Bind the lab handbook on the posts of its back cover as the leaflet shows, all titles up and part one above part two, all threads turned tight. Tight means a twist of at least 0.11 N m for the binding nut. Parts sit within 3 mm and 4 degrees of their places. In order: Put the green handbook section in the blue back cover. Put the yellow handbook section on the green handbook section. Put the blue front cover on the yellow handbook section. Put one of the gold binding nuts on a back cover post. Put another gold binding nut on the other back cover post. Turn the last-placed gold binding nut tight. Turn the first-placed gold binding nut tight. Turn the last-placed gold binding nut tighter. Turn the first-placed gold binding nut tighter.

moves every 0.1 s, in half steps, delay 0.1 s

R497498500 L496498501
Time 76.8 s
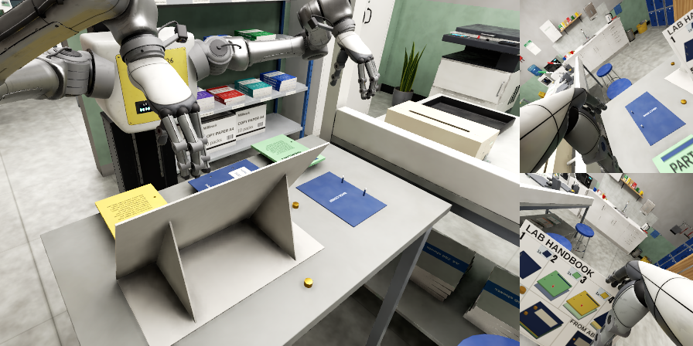C533 R471567368500600500563500422104t509490633i525612635m507613635r489613631e375549374 L567572478500600500437500578104t509510633i525388635m506387635r489387631e554563577

Li499500500m500502500
L498498501i497500500m499521498r500511501
R497498503 L498498501i494500500m498547484r499545493
Li493500500m500559458r499564468
Lm501543453r500555443
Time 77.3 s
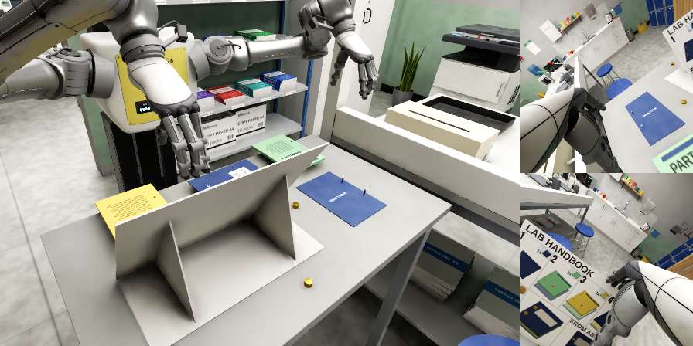C533 R471566368500600500563500422104t509490633i525612635m507613635r489613631e375549374 L567573478500600500437500578083t509510633i519388635m505434619r488431624e554563577

Li497500500m502519466r501526448
Lr501506475
Lm500501493r501501493
Lm500500495r501500497
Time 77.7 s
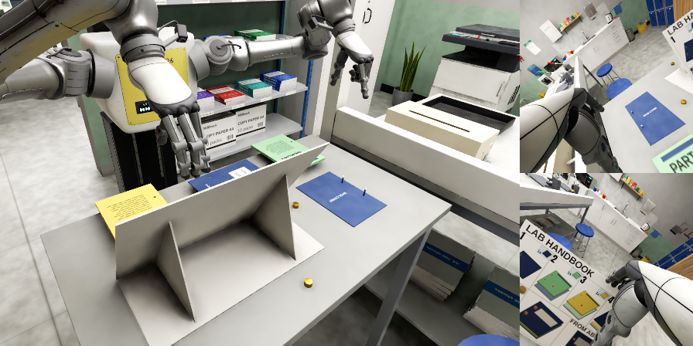C533 R471566368500600500563500422104t509490633i525612635m507613635r489613631e375549374 L567572478500600500437500578073t509510633i516388634m507453585r489457575e554563577

Ri499500500m500498500
Ri497500500m499479498r500489501 Lr500499498
Ri494500500m498453484r499455493
Ri493500499m500441458r499436468
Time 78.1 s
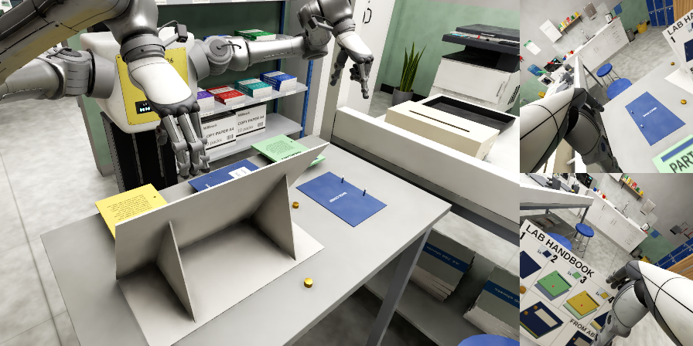C533 R471566368500600500563500422100t509490633i523612635m506600635r489607632e375549374 L567572478500600500437500578074t509510633i516388634m506453581r489457571e554563577

Rm501457453r500445443
Rm502481466r501474448
Rr501494475
Rm500499493r501499493
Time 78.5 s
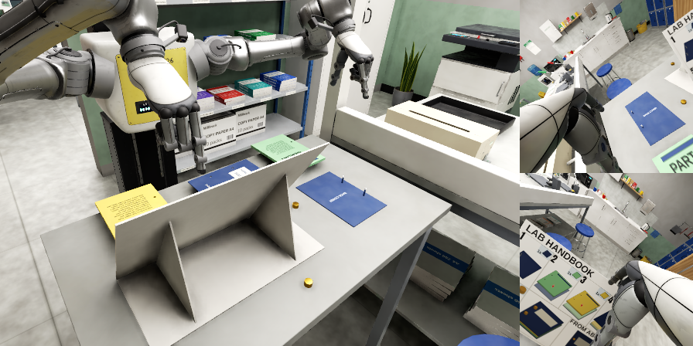C533 R471566368500600500563500422074t509490633i517612634m507547586r489543574e375549374 L567572478500600500437500578074t509510633i516388634m506453581r489457571e554563577

Rm500500495r501500497
hold
Rr500501498
R497488500e503492500 L497488503e503492495
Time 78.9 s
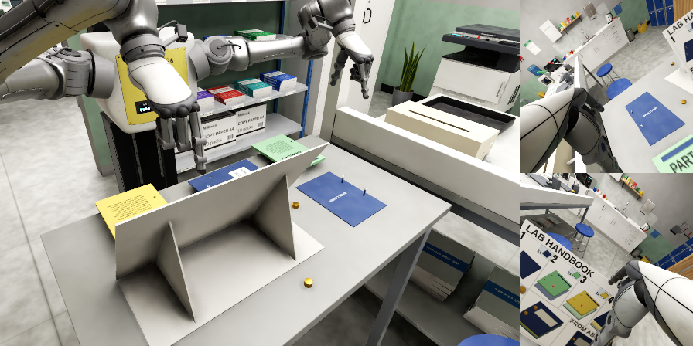C533 R471566368500600500563500422074t509490633i517612634m506547581r490543572e375549374 L567572478500600500437500578074t509510633i516388634m506453581r489457571e554563577

R497472500e503476500 L498472501e503476495
R496456501e503462500 L497454500e502462493
R496448501e506458500 L496446501e504460489
R496452501e506460500 L496452501e503462492
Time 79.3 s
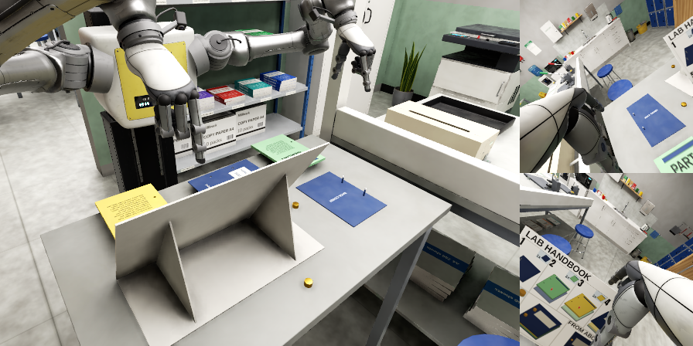C533 R471559368500600500563500422074t509490633i517612634m507547581r489543572e375542374 L567565478500600500437500578074t509510633i516388634m506453581r489457571e554556577

R498458501e504462499 L498458501e503464495
R498460501e503460500 L498458501e502462496
R498460501e503462500 L497458503e503464495
R496460501e503464500 L496458501e503464495
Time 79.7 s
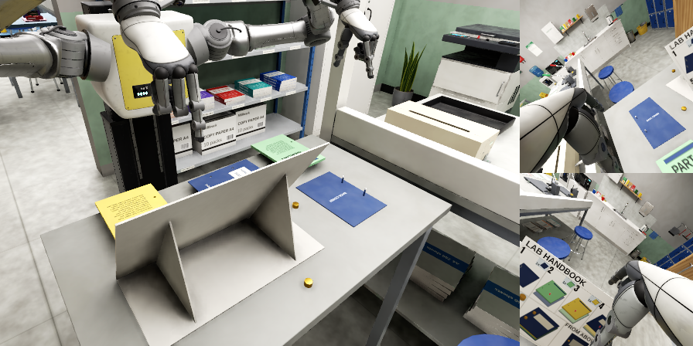C533 R471551368500600500563500422074t509490633i517612634m507547581r489543572e375535374 L568557478500600500437500578074t509510633i516388634m506453581r489457571e554550577

R496464501e502466499 L496464501e502466496
R497474500e500472497 L497474500e502472499
hold
hold
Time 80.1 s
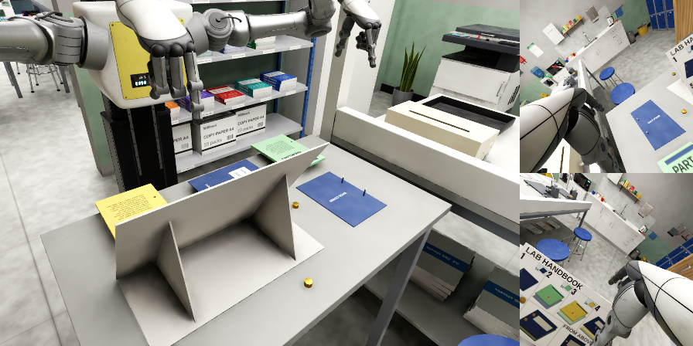C533 R471545368500600500563500422074t509490633i517612634m507547581r489543572e375528374 L567551478500600500437500578074t509510633i516388634m506453581r489457571e554543577

hold
hold
L497496503
hold
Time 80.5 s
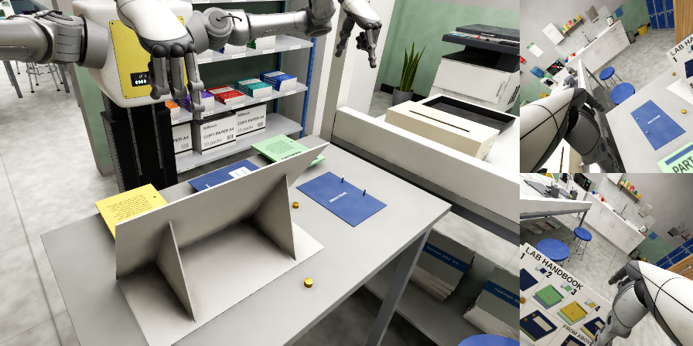C533 R471545368500600500563500422074t509490633i517612634m507547581r489543572e375528373 L568551478500600500437500578074t509510633i516388634m506453581r489457571e554542577

B499500501
B493498510
B483494527
B472489545
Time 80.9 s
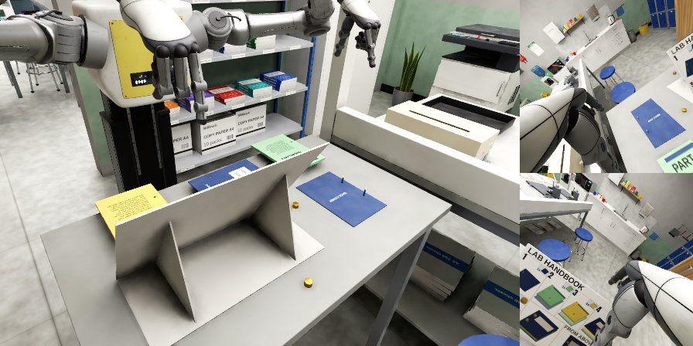C533 R473546369500600501564501423074t509490633i517612634m507547581r489543572e376528374 L567552481499600501436499576074t509510633i516388634m506453581r489457571e553542579

B463485557
B460484562
B462485559
B469488549
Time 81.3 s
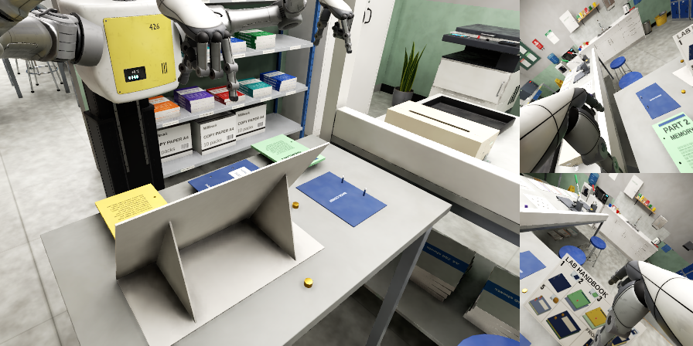C533 R481544391500600500576500435074t509490633i517612634m507547581r489543572e385527378 L556551517500600500424500565074t509510633i516388634m506453581r489457571e529542608

B480493532
hold
hold
hold
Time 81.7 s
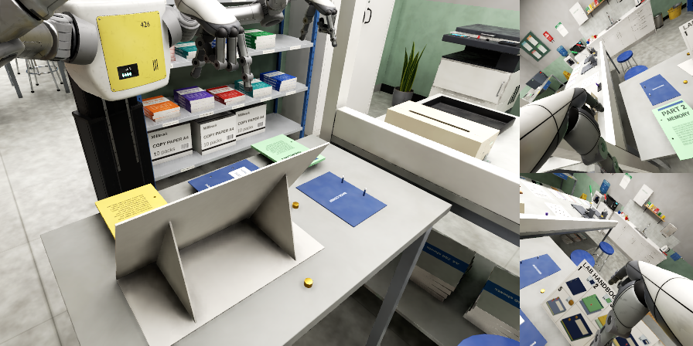C533 R486545400500600500581500441074t509490633i517612634m507547581r489543572e392528382 L551551531500600500419500559074t509510633i516388634m506453581r489457571e513543623

hold
hold
hold
R496498501
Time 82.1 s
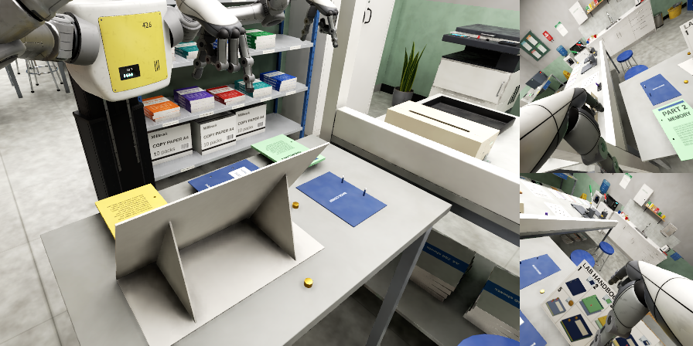C533 R485545400500600500581500441074t509490633i517612634m507547581r489543572e391528381 L551551531500600500419500559074t509510633i516388634m506453581r489457571e513542624

hold
hold
hold
hold
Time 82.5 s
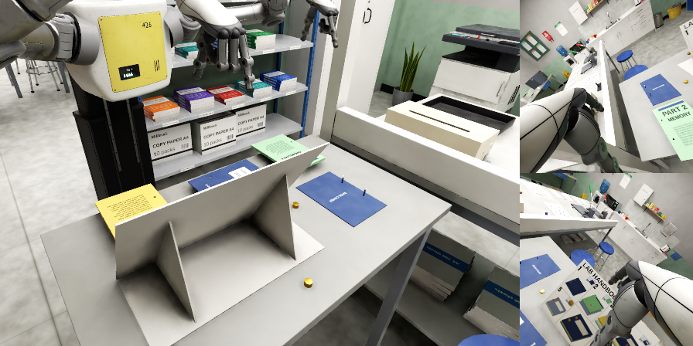C533 R485545400500600500581500441074t509490633i517612634m507547581r489543572e391528382 L551551531499600500419500559074t509510633i516388634m506453581r489457571e513542624

hold
hold
hold
hold
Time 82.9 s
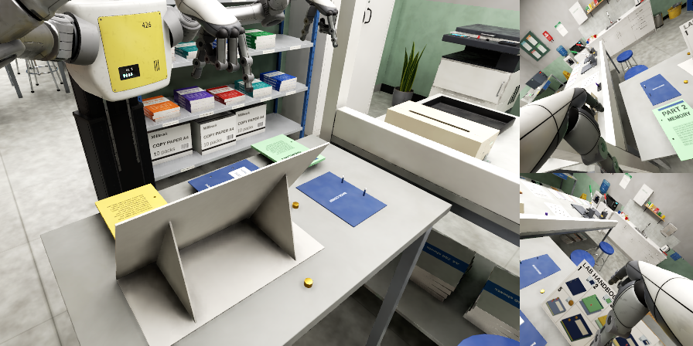C533 R485545400500600500581500441074t509490633i517612634m507547581r489543572e391528382 L551551531500600500419500559074t509510633i516388634m506453581r489457571e513542624

hold
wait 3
R503514516500502500500 L496512495498502501500
R507532533502504499500 L494528490497502503500
R514552554502506499500 L493546485494504505500
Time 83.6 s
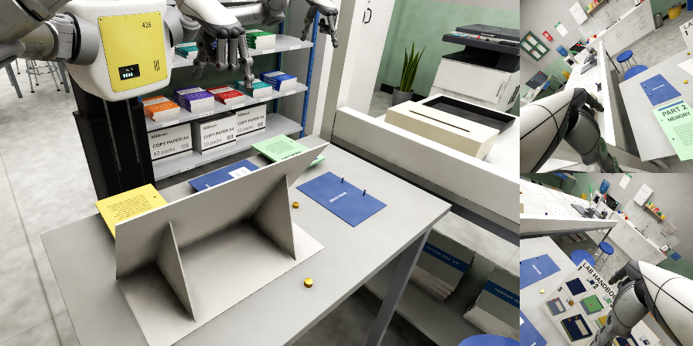C533 R486547402500600500580500440074t509490633i517612634m507547581r489543572e393529382 L551553530499600499420499560074t509510633i516388634m506453581r489457571e513544624

R517562567502508499500 L491558484492504506500
R518570574502508499500 L490566482491504508500
R519572578502508499500 L490568479490504506500
R519574578503508497500 L490568479491506505500
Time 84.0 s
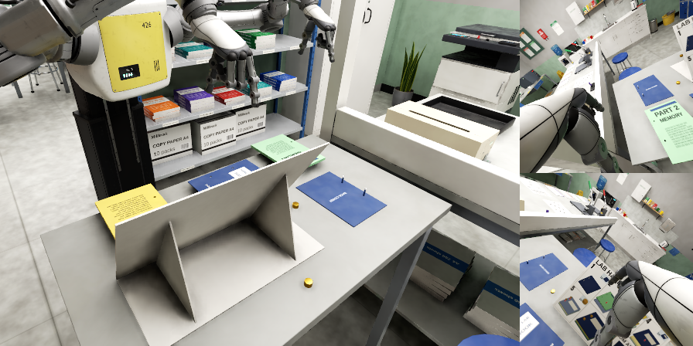C533 R490561416501600501577500436074t509490633i517612634m507547581r489543572e402534384 L549565527494600494421499562074t509510633i516388634m506453581r489457571e512552625

R519574578503508497500 L489568478492506506500
R519574578502508499500 L489568478491506508500
R519574578502508499500e568546534 L489568478491506508500
R519574578502510499500 L490568479491504508500
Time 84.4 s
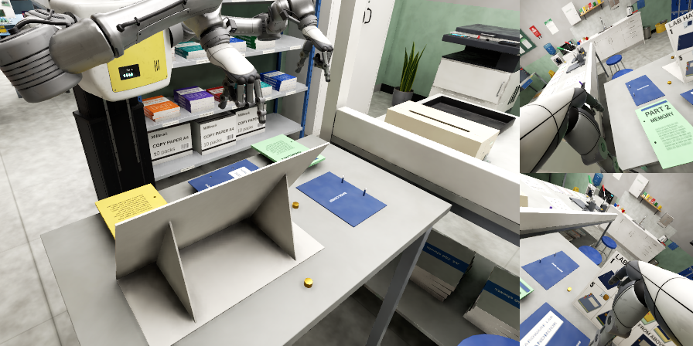C533 R494574430502600503573500432074t509490633i517612634m507547581r489543572e411539388 L548578522489599489424499565074t509510633i516388634m506453581r489457571e511559625

R519574578503508497500 L490568479491504508500
R519576578503508497500e559522542 L489568478491506508500
R519574578502508496500e559516544 L491568477492506506500
R518572577500508497500e561526553 L489568478492504506500
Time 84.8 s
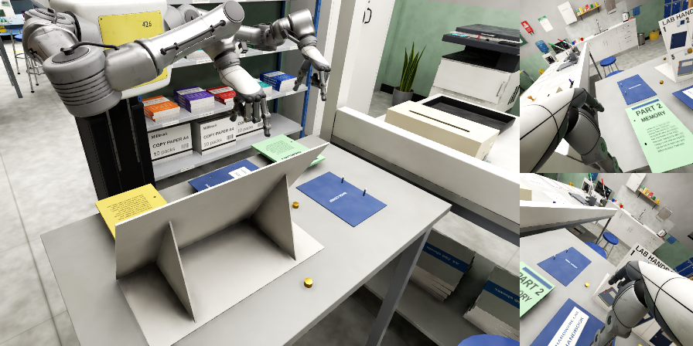C533 R499590446503600504569501427074t509490633i517612634m507547581r489543572e424547396 L546592518483597484427498568074t509510633i516388634m506453581r489457571e509570624

R518574577502508499500e560520554 L492568478491504508500
R519572578503510497500e558520558 L491568477491504508500
R519574578502510496500e557532567 L489568478492506506500
R518570577502508496500e554524570 L490566479492506506500
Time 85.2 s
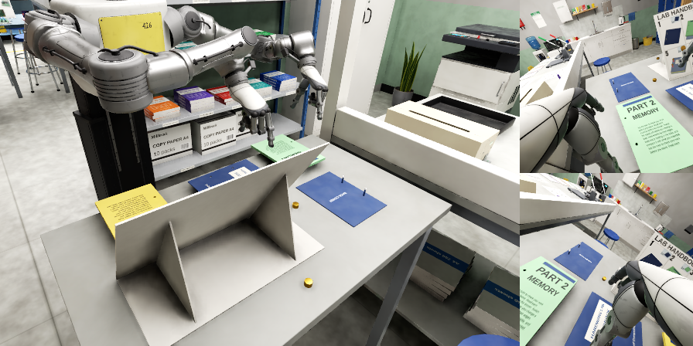C533 R504606462505600504564500423074t509490633i517612634m507547581r489543572e436551407 L545607513477595479429498570074t509510633i516388634m506453581r489457571e507581622

R516566568502506499500e545520562 L492560481492504506500
R513552555502506499500 L491548484494502505500
R508538540 L492536488495502504500
R503518521500502497500 L494516492
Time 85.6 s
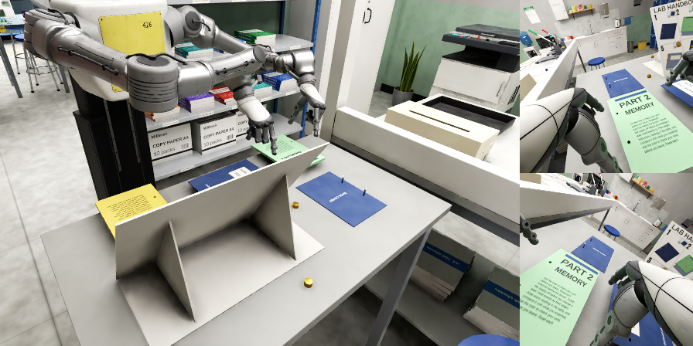C533 R508621478506600505559500419074t509490633i517612634m507547581r489543572e447557422 L543621508471592475432498573074t509510633i516388634m506453581r489457571e504591619

L495504497
R497498500
hold
hold
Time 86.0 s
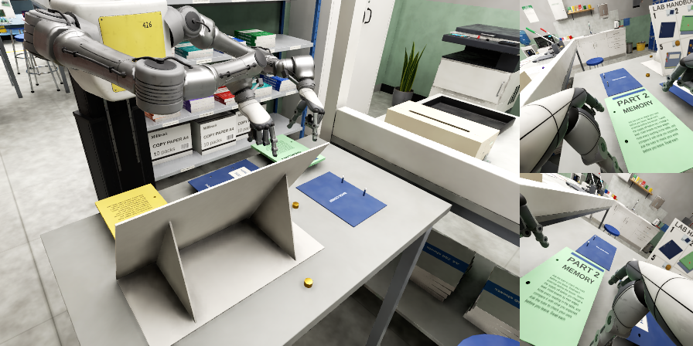C533 R508622479507600505559500419074t509490633i517612634m507547581r489543572e448558423 L543622508470592475432498573074t509510633i516388634m506453581r489457571e504592619

hold
L497496500
R494496500
hold
L496496501
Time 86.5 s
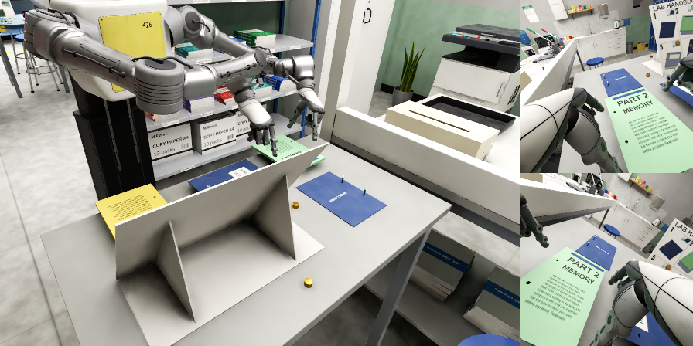C533 R508622480507600505559500419074t509490633i517612634m507547581r489543572e448558423 L543622508470592475432498573074t509510633i516388634m506453581r489457571e504592619

hold
hold
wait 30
R497514500 L497514500
R498530501 L497530500
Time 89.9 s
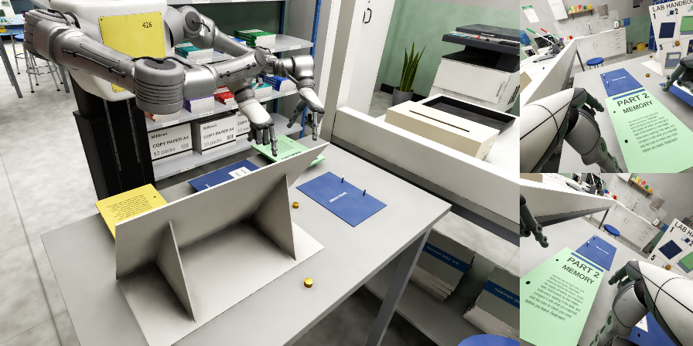C533 R508622479507600505559500419074t509490633i517612634m507547581r489543572e448558423 L543622508470592475432498573074t509510633i516388634m506453581r489457571e504592619

R498538501 L497540503
R498536501 L497536503500498500500
R500526503 L493526498
R504516505 L489514493
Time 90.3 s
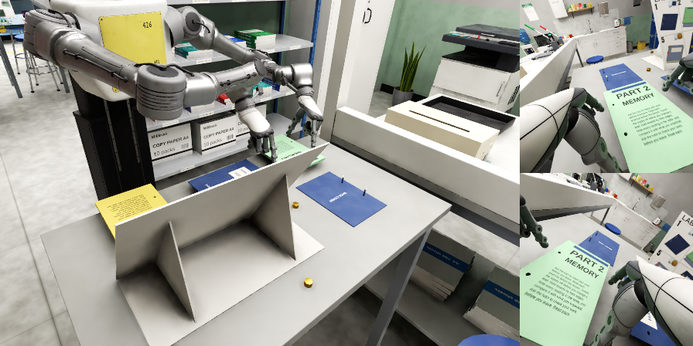C533 R508630480507600505559500419074t509490633i517612634m507547581r489543572e447562424 L543630508470592475432498573074t509510633i516388634m506453581r489457571e502595619

R506506508 L488506492
R508500509 L487502490
R509496511 L487498490
R508498509 L487496490
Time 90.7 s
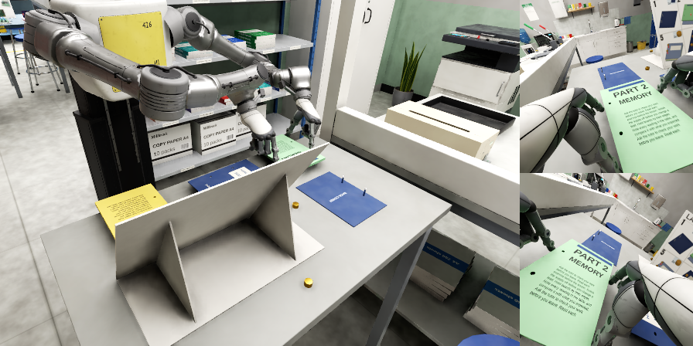C533 R510632481507600505559500419074t509490633i517612634m507547581r489543572e448563426 L541632507471592475432498573074t509510633i516388634m506453581r489457571e501597618

R505498506 L489496493
R504496505502500499500 L489496493
R504488505 L489490493i502500500
R502480506 L490482495
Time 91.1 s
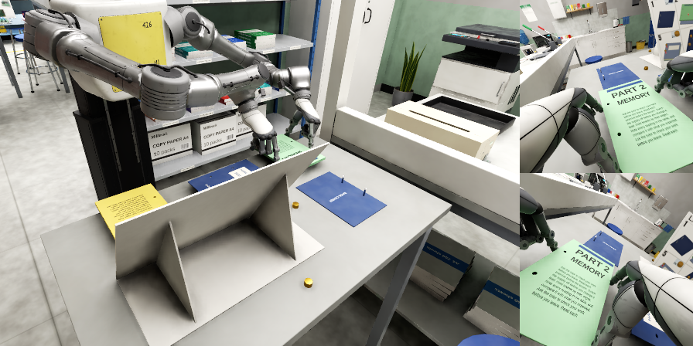C533 R511631482506600505560500420074t509489633i515612634m507547581r489543572e449562427 L540631506471592475432498574075t509511633i514388634m506453581r489457571e501597618

R502470506 L490472495t500498501
R501464504t500502500i503500500 L489466493i503499501
R503464503i503499501 L491466492t500497501i504499500
R501470504t500502501i503498501 L491470492
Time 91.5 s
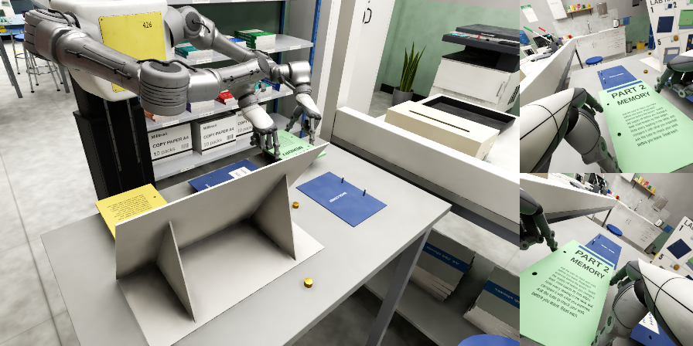C533 R511626482506600505560500420074t509489633i515612634m507547581r489543572e449560426 L540626506471592475432498574075t509511633i514388634m506453581r489457571e502595618

R502480506i503496502 L490480495t500497501i504500500
Ri503495502 L490490495i505498500
Ri504495502 Lt501495502
Rt500504501i504495501 Li505497499
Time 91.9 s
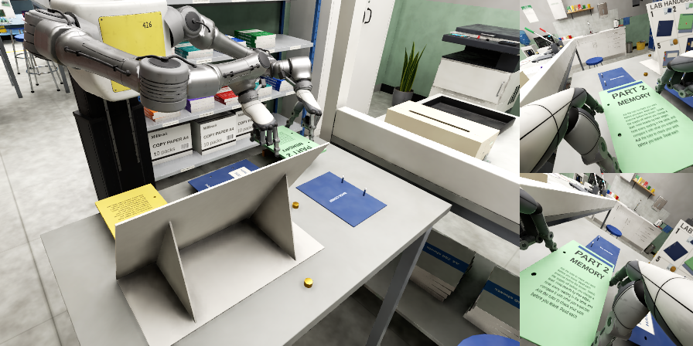C533 R511624482506600505560500420074t508488632i515610635m507547581r489543572e449558426 L540623507471592475432498573075t508512632i515389635m506453581r489457571e504593618

hold
Rt501505501i505495501 Li505497500
Ri505494502 Lt501495501
Rt501506502i505493503 Lt501495502
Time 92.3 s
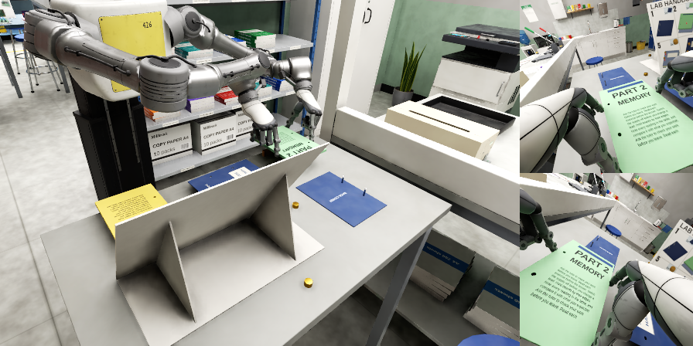C533 R511624482506600505560500420074t509488632i515609634m507547581r489543572e449558426 L540623507471592476432498573074t509511633i516388634m506453581r489457571e504593618

Rt501505501i505491503
Ri505489503
R504496505t501506501 L491498489
R508496494 L496498480
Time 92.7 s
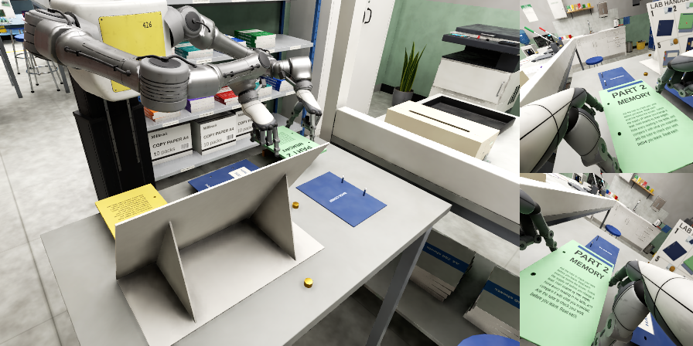C533 R511624481506600505559500419072t509489632i516607635m507547581r489543572e449558426 L540623507470592476432497573074t509510633i516387634m506453581r489457571e504593618

R513496481500500497500t501505501 L503498466494500500500i505499500
R520498468499500498500 L509500453
R526498457 L512502443t501495501i505500500
R530498446 L518500432
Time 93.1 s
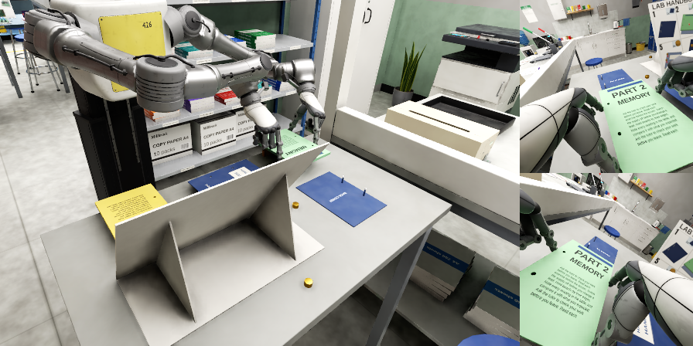C533 R514624476507600503559499419071t509490632i516607635m507547581r489543572e448557424 L543624501470592475432498574074t509510633i516387634m506453581r489457571e506595614

R532496439500500497500 L520498425i505502501
R534496435500502497500 L522498421i504504501
R534496435 L522498421i504506502
R535498436i504491502 L523498420496500498500i504507503
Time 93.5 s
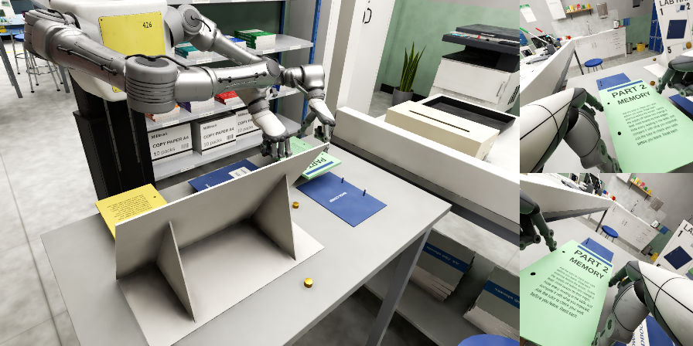C533 R520624462507600503558498419070t509490632i517606636m507547581r489543572e445555418 L550625487470592475432498574074t509510633i517387633m506453581r489457571e511597600

R535498433 L522498418i504510504
R535498433 L522498418i504511503
R535496433 L522498418t501495501i504511503
R534496435 L521498419t501495501
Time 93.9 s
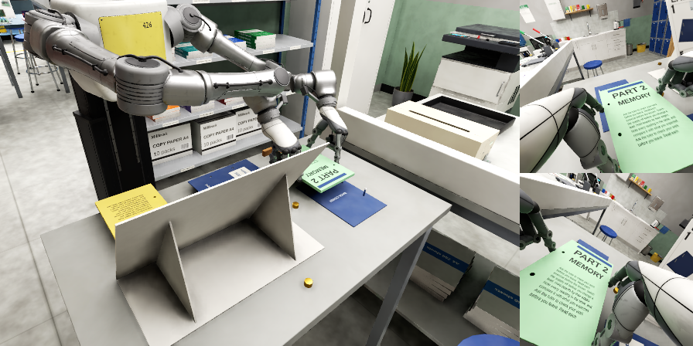C533 R527625447507600503558499419070t509490632i517605636m507547581r489543572e441555414 L557625472470592474432499574073t509511632i516391635m506453581r489457571e516597585

R534496435 L522498421i505510503
R535496436500502497500 L522498421499502498500i505510503
R533498440 L520498425i505511502
R528496450 L515496435
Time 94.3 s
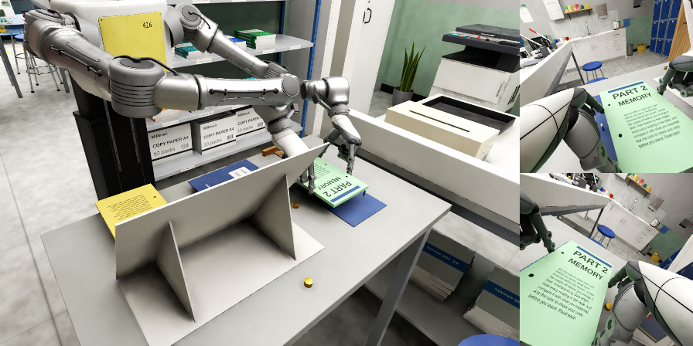C533 R534625431506600503557499418069t509490632i517604636m507547581r489543572e439555411 L564625456470592475433499574072t509511632i516392635m506453581r489457571e519594564

R523496459 L510496444
R519494470 L504496455
R513494481 L498496467i505508502
R509494495 L493496480
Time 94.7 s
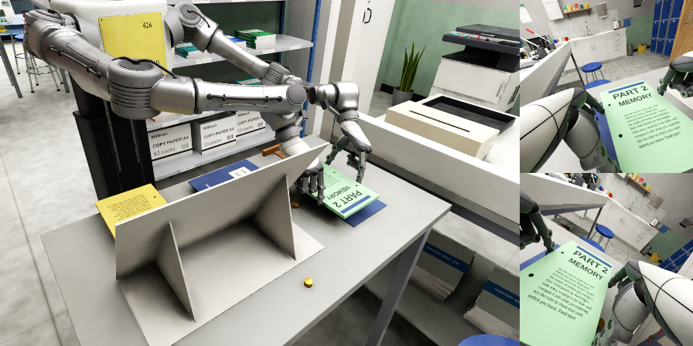C533 R538626423507600503557499418069t509490632i517603636m507547581r489543572e439555411 L568626448471592474433499574071t509511632i516394635m506453581r489457571e519592555

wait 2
Li504508502
hold
Ri503495502
hold
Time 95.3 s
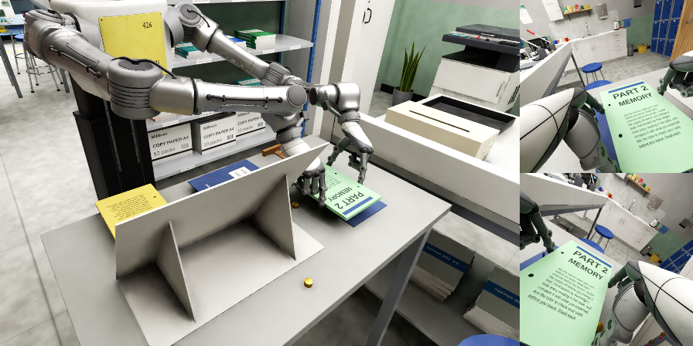C533 R538626422507600503557498418069t509490632i517603636m507547581r489543572e439555411 L568625447471592474432499574071t509511632i517394636m506453581r489457571e519592555

Ri503494501
Ri503495501
Ri503497500
Ri503498500
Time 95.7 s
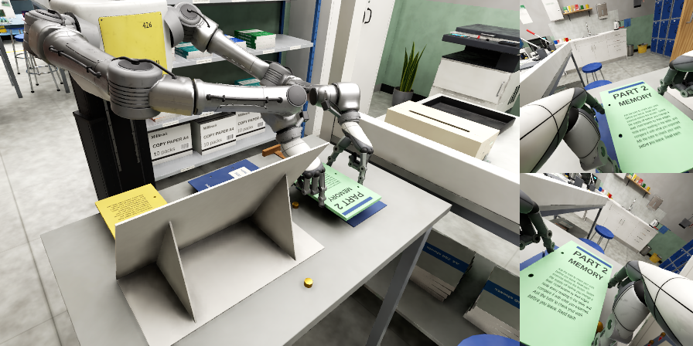C533 R538626422507600503557498418069t509490632i517603637m507547581r489543572e439555411 L568625447471592474432499574071t509511632i517394636m506453581r489457571e519592555

Ri503498501
Ri503498501
hold
hold
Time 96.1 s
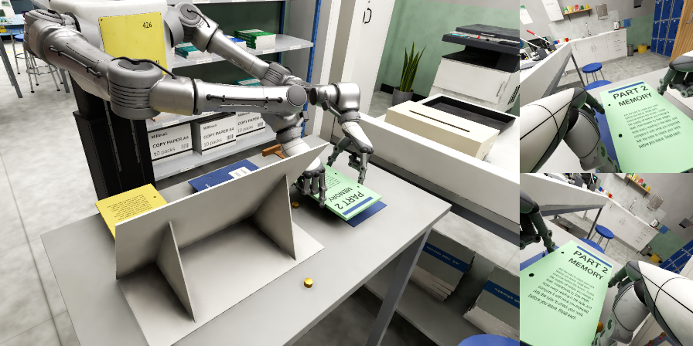C533 R538626422507600503558498418069t509491632i517605636m507547581r489543572e439555411 L568625447471592474432500574071t509511632i516394636m506453581r489457571e519592555

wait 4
Ri503498501
hold
hold
Ri503498500
Ri502499500
Ri502500500
hold
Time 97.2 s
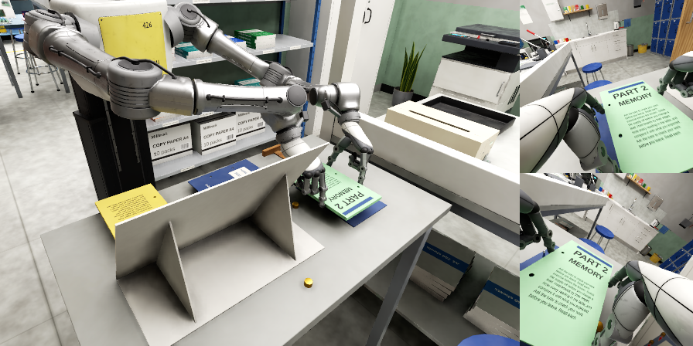C533 R538626423507600503558498418069t509491632i516605636m507547581r489543572e439555411 L568625447471592474433500574071t509511632i517394636m506453581r489457571e519592555

hold
R502494506i503499501
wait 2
Ri503499500
Ri503500500
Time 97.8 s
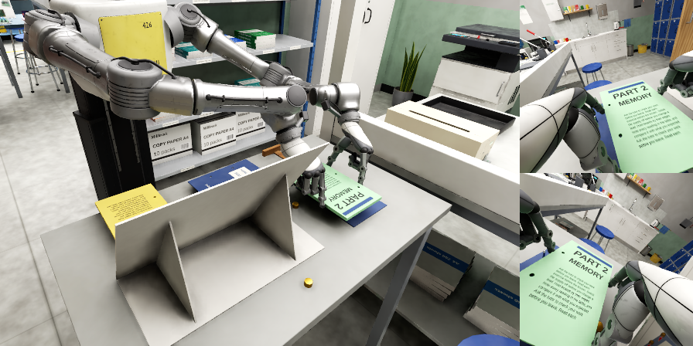C533 R538626422507600503558498418069t509491632i516606636m507547581r489543572e439555411 L568625447471592474432500574071t509511632i517394636m506453581r489457571e519592555

Ri503501500
R506494510i503501500 L492496497
R516494518 L501498504
R525494526e527512535 L510498512
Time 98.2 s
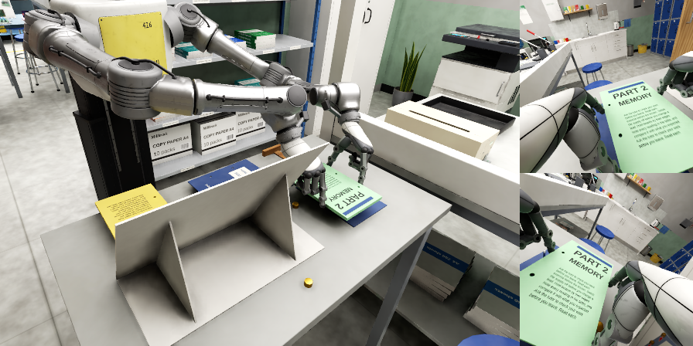C533 R538626423507600503558498418069t509491632i516606636m507547581r489543572e439555411 L568625447471592474433500574071t509511632i517394636m506453581r489457571e519592555

R531496534e532514544 L518498518
R534498534 L521500522
R530500532 L517502520
R523506527 L509508513
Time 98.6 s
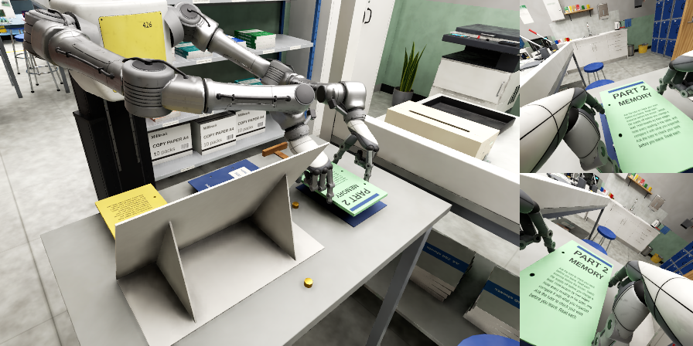C533 R544626428507600503558499418069t509491633i516606636m507547581r489543572e444556417 L574626452471592474433500574071t509510632i517394635m506453581r489457571e520590556

R514510517i503500500 L500512503
R508508509 L493512495498502501500i505508502
R504502507i503499501 L489506493
hold
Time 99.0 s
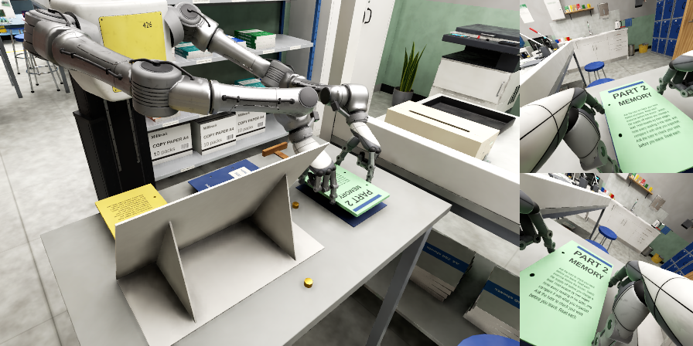C533 R546629430507600503558499418069t509491633i516606636m507547581r489543572e446558421 L576629454471592474433499574071t509510632i517394635m506453581r489457571e520591557

Ri503498501
hold
Ri503499500
Ri503500500
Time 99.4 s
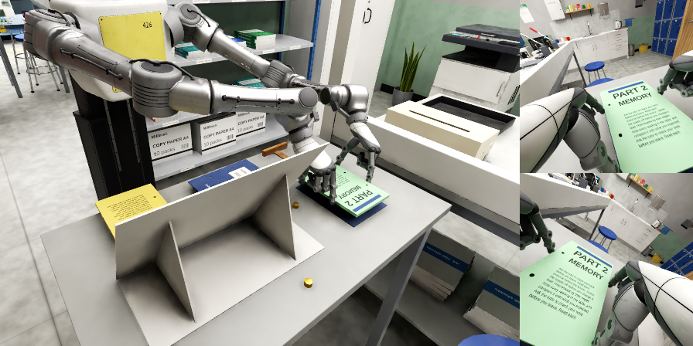C533 R546629430507600503558498418069t509491632i516605636m507547581r489543572e446558421 L576629454471592474433499574071t509510632i517394635m506453581r489457571e520591557

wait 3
Ri503499501
hold
R501496507i503498501
R499498508 L486498493
